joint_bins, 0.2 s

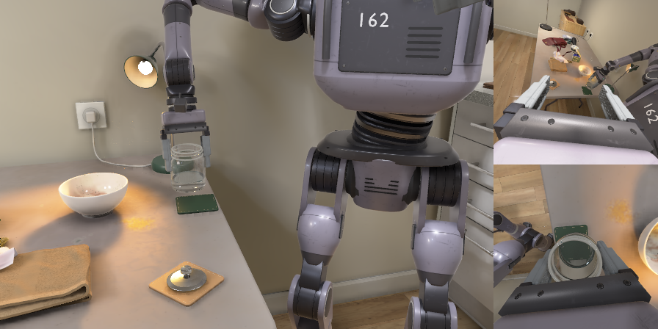R joints 36 111 -78 129 -99 34 -13, 248 -429 102, 21 15 -97, 58 -81 0, 79. L joints 54 28 -21 127 -92 76 10, 373 44 456, 21 -92 -33, -95 -27 17, 94. Torso joints 383. Camera 1114 8 441, -89 -30 -34, -32 95 -1

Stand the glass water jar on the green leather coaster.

124 116 119 126 106 118 144 186 128 128 128 128 128 128 128 255 128
